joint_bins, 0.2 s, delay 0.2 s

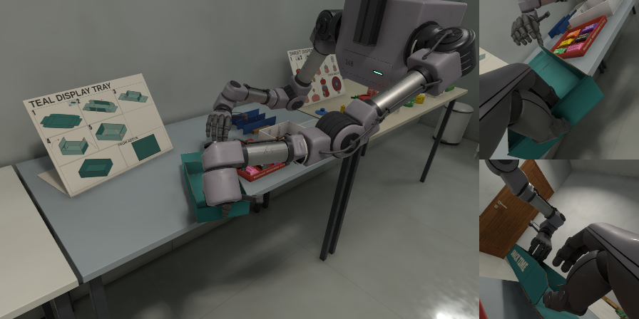R joints -2 26 111 99 -56 -66, 472 -159 875, 35 66 -67, 31 59 74, 38, tips 15 20 124, 23 73 125, 5 74 125, -13 73 122, -34 74 109. L joints 53 -3 40 46 -106 -99, 578 107 816, -9 -19 -98, 34 92 -21, 0, tips 15 -36 125, 21 -53 125, 5 -50 123, -11 -47 120, -29 -50 109. Torso joints 408. Base. Camera 882 762 1378, -40 -77 -49, -90 43 6

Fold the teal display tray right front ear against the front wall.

130 121 127 121 125 130 101 128 128 128 128 128 128 128 128 128 128 128 128 128 128 128 128 128 128 128 128 128 0 128 128 128 128 128 128 128 128 128 128 128 128 128 128 128 128 128 128 128
